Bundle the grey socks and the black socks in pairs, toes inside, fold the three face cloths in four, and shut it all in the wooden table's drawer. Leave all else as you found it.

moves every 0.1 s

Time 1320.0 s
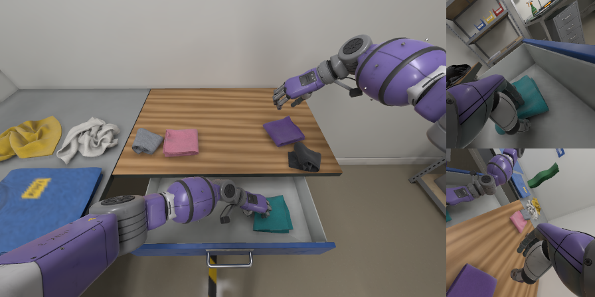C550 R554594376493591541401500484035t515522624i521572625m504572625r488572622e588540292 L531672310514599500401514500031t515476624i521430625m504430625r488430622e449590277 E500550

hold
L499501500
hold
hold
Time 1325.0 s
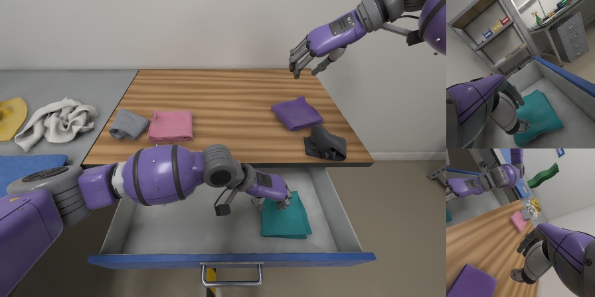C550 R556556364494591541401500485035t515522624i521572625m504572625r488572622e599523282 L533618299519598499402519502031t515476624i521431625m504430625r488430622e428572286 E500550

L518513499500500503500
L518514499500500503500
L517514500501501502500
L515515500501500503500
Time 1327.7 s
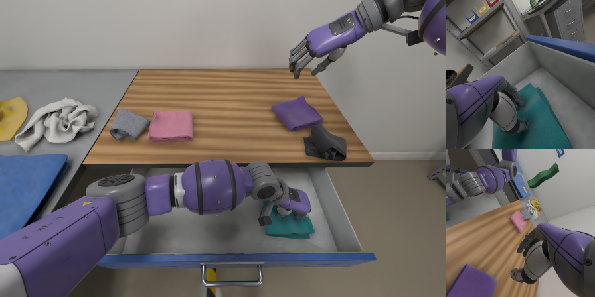C550 R556558364493591541401500484035t515522624i521572625m504572625r488572622e601525283 L553638298507600500400507501025t515474624i521434625m504435625r488437621e454579284 E500550

L510504500
L511504500
L511504500
L511504500
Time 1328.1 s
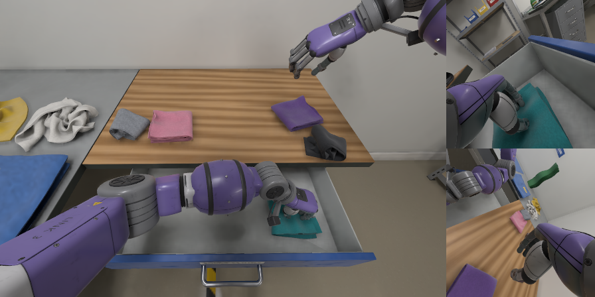C550 R555554367493591541401500483035t515522624i521572625m504572625r488572622e600521286 L557634301507600500400507500025t515474624i521434625m504435625r488438622e458576286 E500550

L511504499
L511503499t500499501e512498500
L511504500e511497500
L509504500
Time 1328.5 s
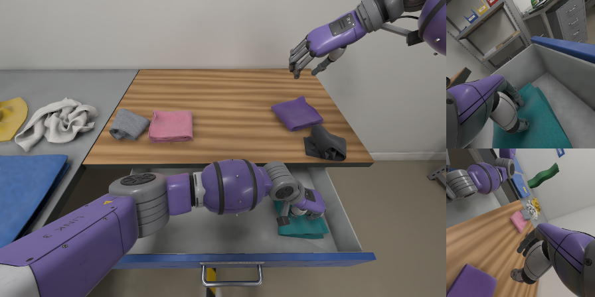C550 R555554367493591541401500483035t515522624i521572625m504572625r488572622e600521286 L562634301507600500400507500025t515475625i521434625m504435624r488438622e463575286 E500550

L506504500m500499501
L504504500r500501500
L502504500i500500501
Lr500501500
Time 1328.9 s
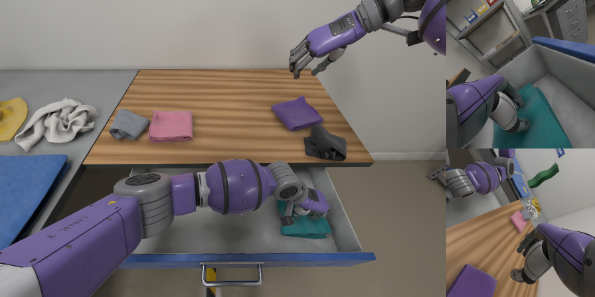C550 R555554367493591541401500483035t515522624i521572625m504572625r488572622e600521286 L563634301507600500400507500025t515475625i521434626m504435625r488438622e465574286 E500550

Lt500497499m500499500r500501500
Li500501500m500500501r500502500
L499503500
L499498500
L497492500m500499500
L496486500
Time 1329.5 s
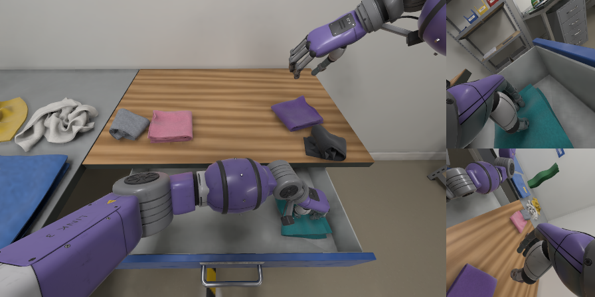C550 R555554367493591541401500483035t515522624i521572625m504572625r488572622e600521285 L563632301507600500400507500022t515473624i521435626m504436625r488440622e464574286 E500550

L494480500500500499500
L492476500500500498500t500501500i500498500m500498500r500495500
L490476501500500498500t500504501i500496500m500496501r500491500
L488477500500500498500m500496500r500491500
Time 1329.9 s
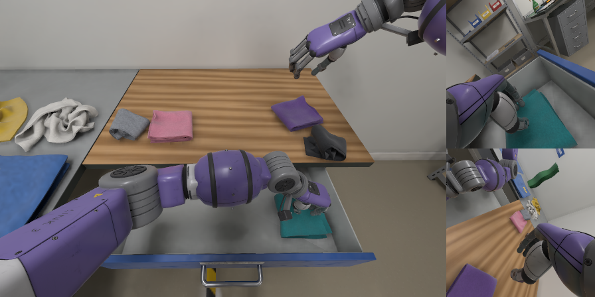C550 R555554367493591541401500483035t515522624i521572625m504572625r488572622e600521285 L560623301509600501400509500025t515473624i521433626m504433625r488435622e459572289 E500550

L485477500499500498500
L483478501499500498500
L481479501
L481482501500500498500e478492505
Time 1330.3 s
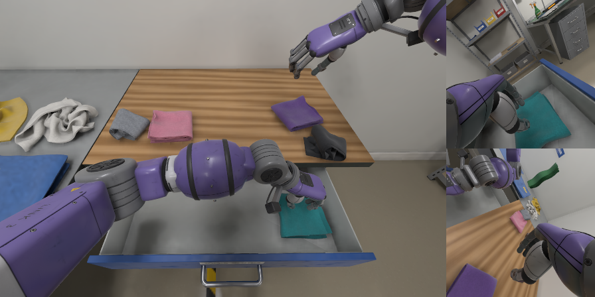C550 R555554367493591541401500483035t515522624i521572625m504572625r488572622e600521285 L552613301512599500401512500030t515476625i521431626m504431625r488430622e449570291 E500550

L483486501
L486490500
L490493500
L496497500
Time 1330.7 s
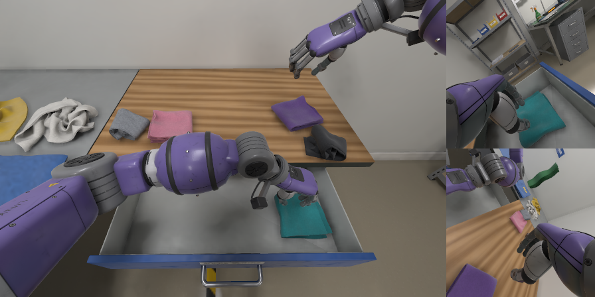C550 R556556364494591541401500485035t515522624i521572625m504572625r488572622e599523282 L546610299513599500401513502030t515476625i521431626m504431625r488430622e442569292 E500550

L499499501500500499500
hold
hold
R500504501499500499500 L496496500500500501500t500503500i500497500m500497500r500498500
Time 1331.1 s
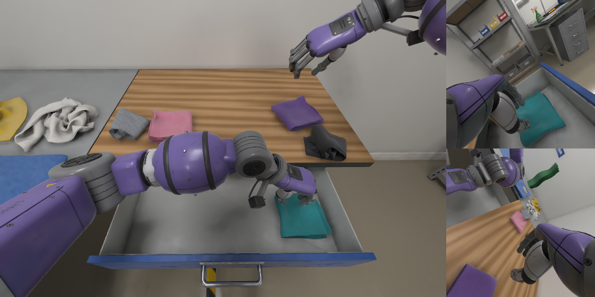C550 R556556364494591541401500485035t515522624i521572625m504572625r488572622e599523282 L545610299514599500401514502030t515476625i521431626m504431625r488430622e441569291 E500550

R500509502 L490490501
R499513504499501498500 L483484502500500501500m500498500r500498500
R500516505498501497500 L478481503501500502500
R500519505497501497500 L474479504501500502500
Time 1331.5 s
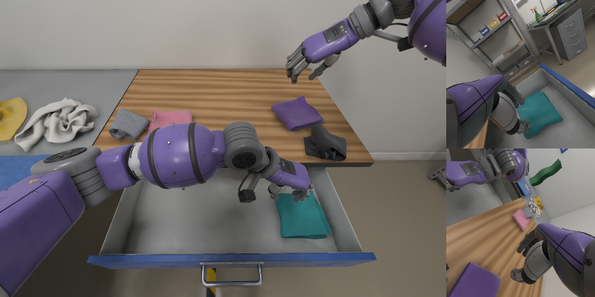C550 R556561366497592539401502486035t515522624i521572625m504572625r488572622e597525284 L538603300512599501401512502035t514478625i521428626m504428625r488428622e435566293 E500550

R500521506498501497500 L471477505501500502500
R500520506498501497500 L471479505501500503500
R499519505498501497500 L472482506
R500519505497502496500 L471485507500499502500
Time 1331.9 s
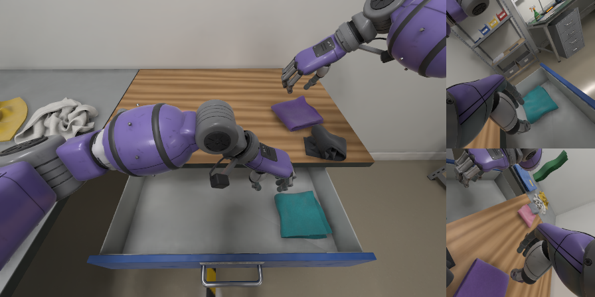C550 R556571368501594535401506488035t515522624i521572625m504572625r488572622e594528287 L526594303509600503400509502035t514478625i521428626m504428625r488428622e425560293 E500550

R500517505497502497500 L470488508501499503500
R500516505498501497500 L471490509501499503500
R500517504499501497500e492502505 L471492512501499503500e479486495
R500516504499501498500e493502505 L471494515501499504500
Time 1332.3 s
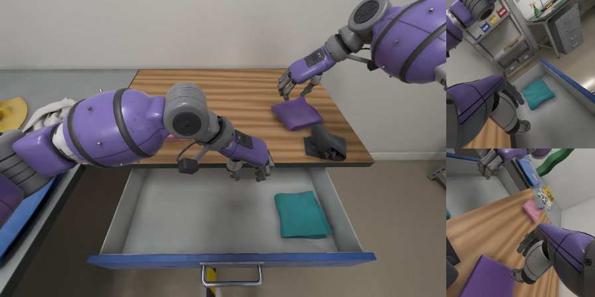C550 R556578370507595532401510489035t515522624i521572625m504572625r488572622e590530290 L513590307505600505400505500035t514478625i521428626m504428625r488428622e415554290 E500550

R499515505498501498500 L470494519501499504500
R499515505498501498500 L471495522500499504500
R499514504499501497500 L471496525501499504500
R500514504499501497500 L472496526501499503500
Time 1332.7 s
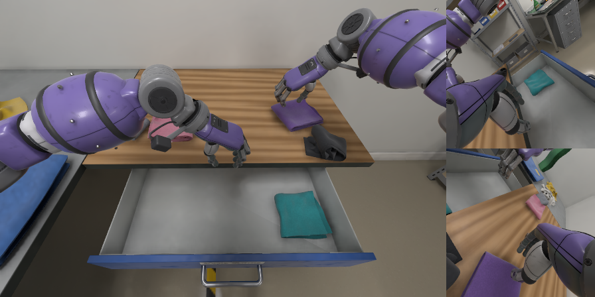C550 R555583374510595529402513488035t515522624i521572625m504572625r488572622e586530295 L500586318500600506400500497035t514478625i521428626m504428625r488428622e409548288 E500550

R499513503498501498500 L473496526501499503500
R499513503498502498500 L473497528501498504500
R500512503498501498500 L473499528501498504500
R500511503499501498500 L474499526501499504500
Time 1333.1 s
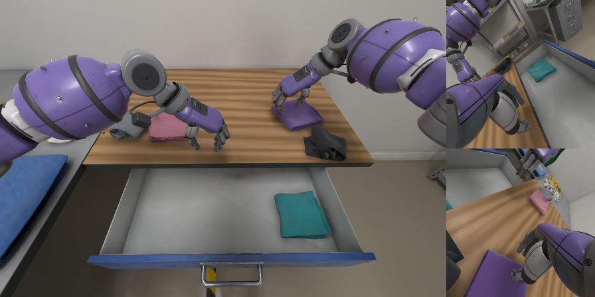C550 R555588376513596526402516490035t515522624i521572625m504572625r488572622e581532297 L488584330495600507400495495035t514478625i521428626m504428625r488428622e406545287 E500550

R499510502499501498500 L474499526501499504500
R500508502 L473501527501499503500
R501507502 L471502529501499503500e499494501
R500506502 L471503530501499504500e502492504
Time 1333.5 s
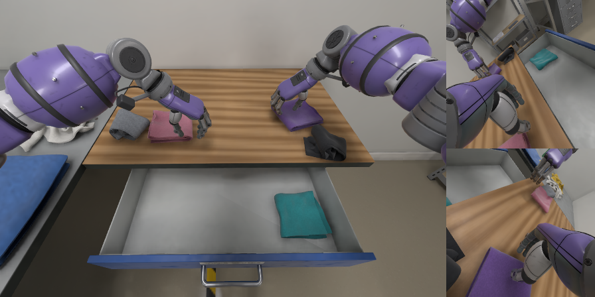C550 R555592377515596525402518491035t515522624i521572625m504572625r488572622e578533299 L476585342490599508401490493035t514478625i521428626m504428625r488428622e406543287 E500550

R500506501 L473503530501499504500
R500507501 L477504530501499504500
R500508501 L481504529501499504500
R500509501 L489505525501499503500
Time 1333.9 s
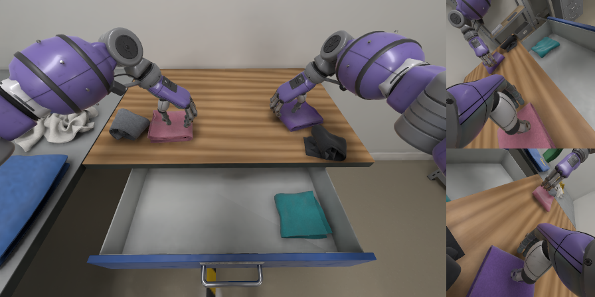C550 R556597375515596525402518493035t515522624i521572625m504572625r488572622e576537296 L465588354484598509401485494035t514478625i521428626m504428625r488428622e409543291 E500550

R500511500 L495505522500499503500
R500513500 L501504516
R501513500 L504503511
R500509500 L503503505
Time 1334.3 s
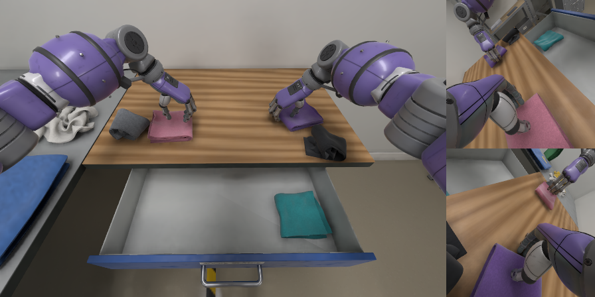C550 R556602375515596525402518493035t515522624i521572625m504572625r488572622e574540296 L465590362482598508402483493035t514478625i521428626m504428625r488428622e416543295 E500550

hold
L500500500
hold
Rt500503500i500498500m500498500r500497500
R502501500t500505500i500496500m500496500r500495500
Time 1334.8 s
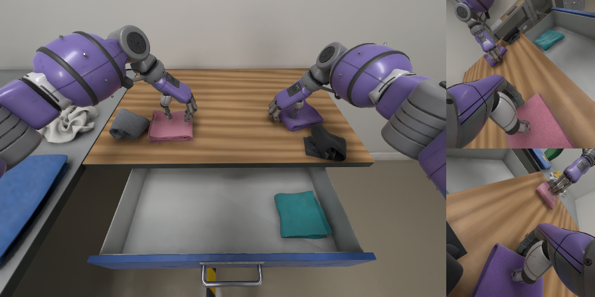C550 R556603375515596525402518493035t515522624i521571625m504572625r488571622e574540297 L465590362482598509402482493035t514478625i521428626m504428625r488428622e416543295 E500550

R503501500m500496500r500495500
R503501500t500505500i500496500m500496500r500495500
R503501500t500504500i500496500m500496500r500495500
R503502500t500504500i500496500m500496500r500495500
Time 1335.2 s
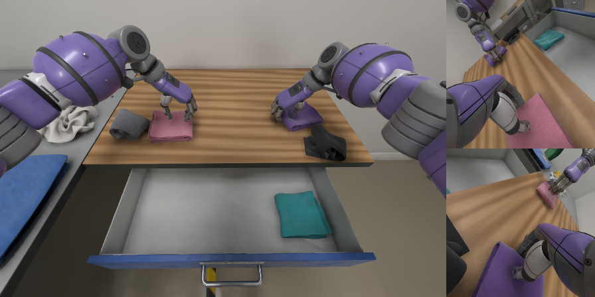C550 R557603375515596525402518493025t515527624i521566625m504567625r488565622e574540297 L465590362482598509402482493035t514478625i521428626m504428625r488428622e416543295 E500550

R503502500t500504500i500496500m500495500r500495500
R504501500t500504500i500496500m500495500r500495500
R504501501t501504500i500495500m500495500r500495500
R504502501t501505500i500495500m500495500r500494500
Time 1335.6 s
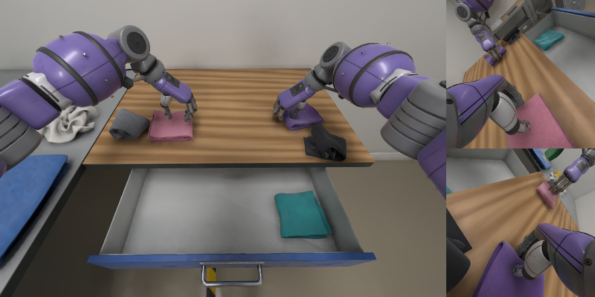C550 R559603375515596525402518493017t514530624i521563626m504561625r488559622e573540297 L465590362482598509402482493035t514478625i521428626m504428625r488428622e416543295 E500550

R504502500t501505500i500494500m500495500r500494500
R505502500t501506500i500493500m500494500r500494500
R505502500t501507499i500492499m500494499r500494499
R504502500t501502499i500491499m501493499r500494499
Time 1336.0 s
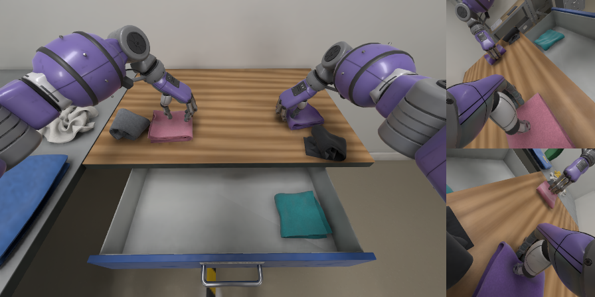C550 R560603375515596525402518492011t514532625i521558627m503557626r487552622e573540297 L465590362482598509402482493035t514478625i521428626m504428625r488428622e416543295 E500550

Ri500491498m501493499r500495499
Ri500496498m500493499
Rm500493499
Rt501509498i499495498m500497498
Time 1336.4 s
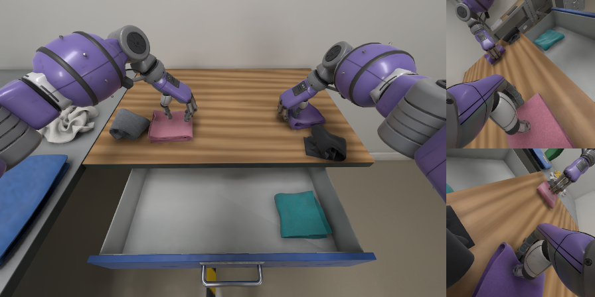C550 R560603375515596525402518492010t514528625i522555626m504552627r487548622e573540297 L465590362482598509402482493035t514478625i521428626m504428625r488428622e416543295 E500550

Rt503520494i499488496m501495496
Rt504530489i498483494m501493495
Rt504533487i498482492m501491495
hold
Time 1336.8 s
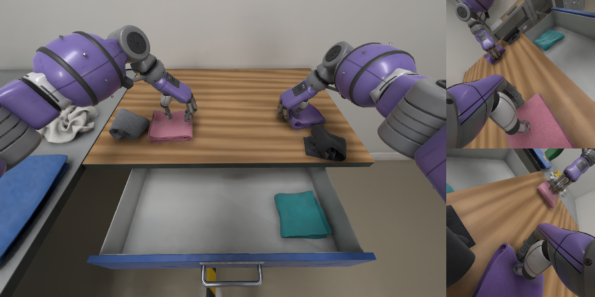C550 R561603375515596525402518493005t513531624i521551625m504551625r487549622e573540297 L465590362482598509402482493035t514478625i521428626m504428625r488428622e416543295 E500550

hold
Ri498483493m500491496
hold
R500500500t505532487m501490495 L502503501
R499496499i496483492m502490495 L505506503500499500500
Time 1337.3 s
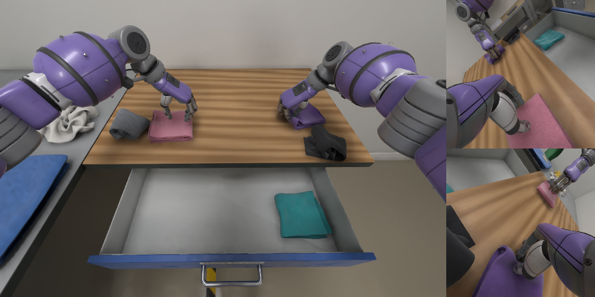C550 R560602375515596525402518493004t514531625i523550625m503551626r487549622e572540297 L466591362482598509402482493035t514478625i521428626m504428625r488428622e417543295 E500550

R498490499t504533487 L508509505
R497485499 L510511506501499500500
R494480499m500489495e509487498 L509512505501499500500
R493476499 L506511504500499500500
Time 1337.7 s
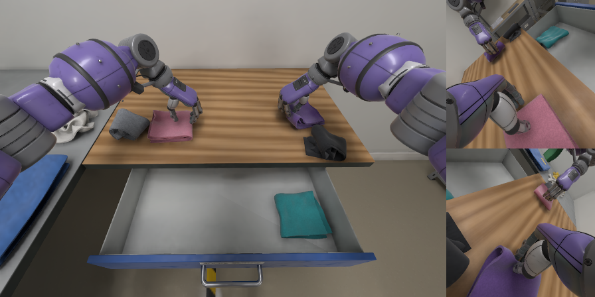C550 R559597375515596525402518493004t514532625i523550626m504551626r487549622e576536296 L469595364482598509402483491035t514478625i521428626m504428625r488428622e420545296 E500550

R492474498500501500500t504533487 L505509503
R491474497i496482492 L504508502
R491475497m503489495 L503507502
R490475497500501501500t505534486i496481491m503488494 L501507501
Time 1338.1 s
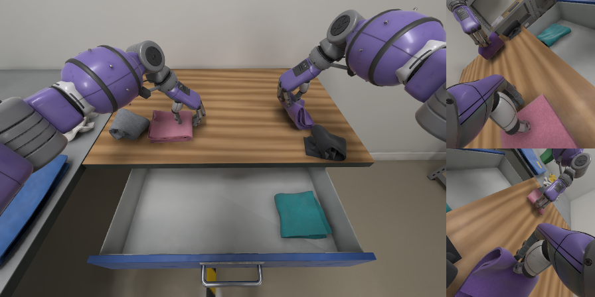C550 R555585374516596525402518493003t514531625i522549625m503551626r487548622e580531295 L471599365482598509402482491035t514478625i521428626m504428625r488428622e423546297 E500550

R489476496 L500506500
R487475495500501500500 L500506500
R486476494500501500500 L500506500
R486477493499502500500e504485497 L500506500
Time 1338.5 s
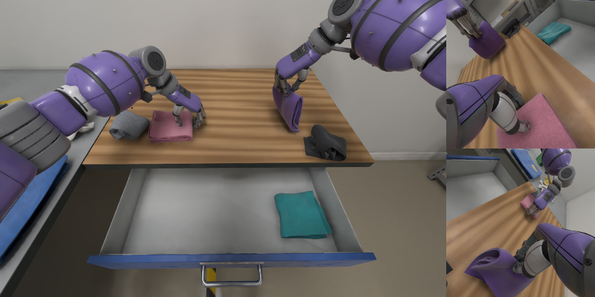C550 R550575372516596525402518495003t515532625i522549625m507551627r487548621e582526294 L471601365482598509402483491035t514478625i521428626m504428625r488428622e424547297 E500550

R485479492 L500505500
R485482491500501500500 L500504500t501500499
R485484489500501500500 L500504500
R485485486500502500500
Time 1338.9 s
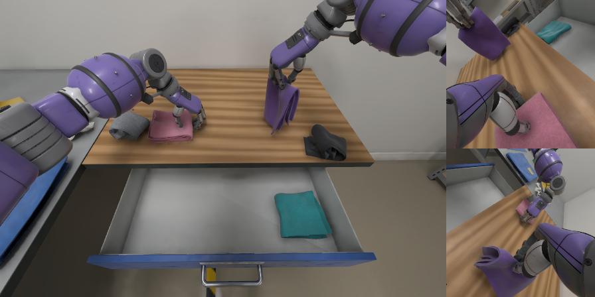C550 R543566368517596524402518498003t514532625i522549625m507551627r487548621e585521292 L471602366482598509402482491036t515479624i521428625m504428625r488428622e424548297 E500550

R487488485
R488491484500501501500 Lt501498500
R489494485500502501500
R491496487 Li501499500
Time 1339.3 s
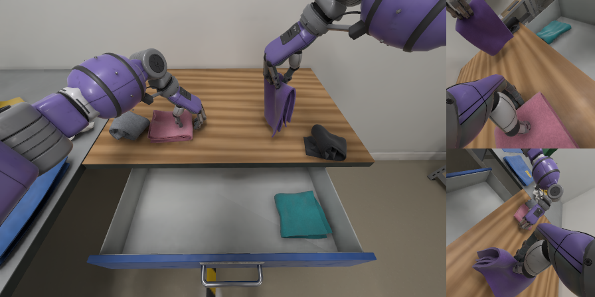C550 R537562361517596524402517501003t514532625i522549625m507551627r487548621e589518290 L471603366482598509402482491036t515479624i521429625m504428625r488428622e424548297 E500550

R495498492
R498499497499500500500 Lt501498501
hold
hold
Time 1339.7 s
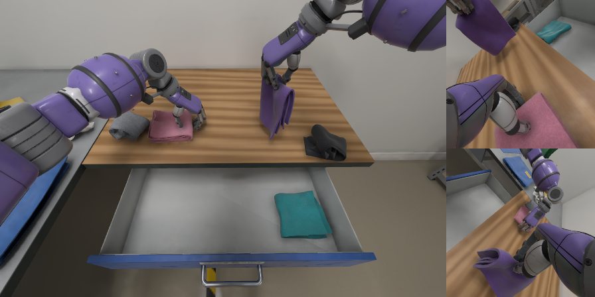C550 R536561359517596523402518501003t514532625i522549625m507551627r487548621e590518289 L471603366482598509402482491036t515479625i521428625m504428625r488428622e424548297 E500550

Lt501498500
hold
L499502500t500494499i500502500m500502500r500503500
L498502500t500493499i500505500m500505500r500505500
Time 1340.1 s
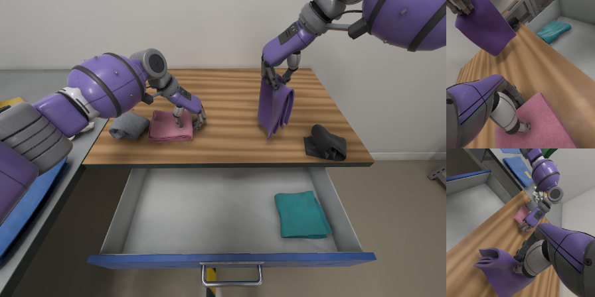C550 R536561359517596523402517501003t514532625i522549625m507551627r487548621e590518289 L471602366481598509402482491035t515478625i521428625m504428625r488428622e424548297 E500550

L497502499t500494500r500505500
L497502499t500495500i500505500m500505500r500505500
L497502500t500495500i500505500m500505500r500505500
L497503500t500494500i500505500m500505500r500505500
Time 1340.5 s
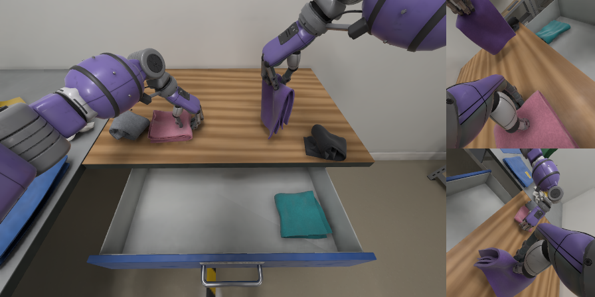C550 R536561359517596523402517501003t514532625i522549625m507551627r487548621e590518289 L470602365481598509402482491024t515474625i521435625m504435625r488435622e423548297 E500550

L496503499t500494500i500505500m500505500r500505500
L496502499t500494500i500505500m500505500r500505500
L496503500t500493499i500506500m500505500r500505500
L495503500t501493499i499506500m500505500r500506500e497498499
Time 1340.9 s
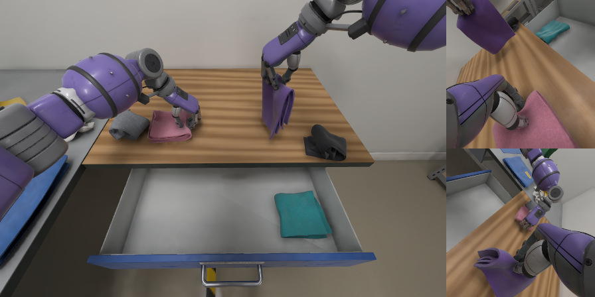C550 R536561359517596523402517501003t514532625i522549625m507551627r487548621e590518289 L469602365482598509402482491015t514470625i522440626m504440626r488441622e422548296 E500550

L495503500t501497499i499507499m500506500r500506500
L495503500i500509499m500506499r500506500
L495504499t501497499i500504499m500507499r500506499
Lm500507499r500506499
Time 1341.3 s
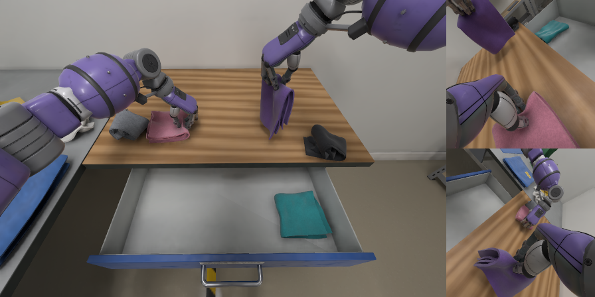C550 R536561359517596523402517501003t514532625i522549625m507551627r487548621e590518289 L467602365482598509402483491012t514472625i522444627m504446626r487448622e421547296 E500550

Lr500505499
L498503500m500507499r500503500
Lt502485496i499509497m501504498
Lt504474492i499515495m501507496
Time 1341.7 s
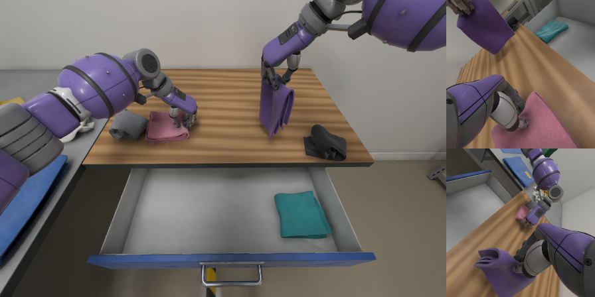C550 R536561359517596523402517501003t514532625i522549625m507551627r487548621e590518289 L467602365482598509402482491010t513472625i521444626m503449626r487452622e421547296 E500550

Lt505466487i499519492m501509494
hold
Lt505467487
Li493513494
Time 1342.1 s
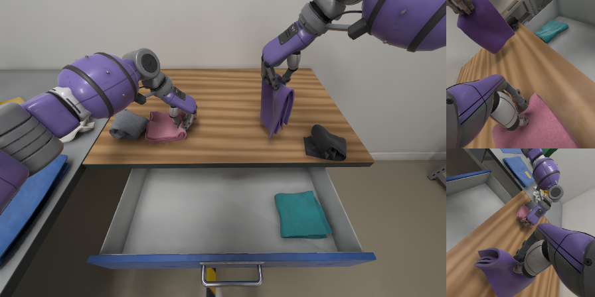C550 R536561359517596523402517501003t514532625i522549625m507551627r487548621e590518289 L467602365482598509402482491005t515469625i527450625m503449625r487452622e421547296 E500550

Lm502510495
Lt504467487i493514494
Li496517493
Li499519492m502511495
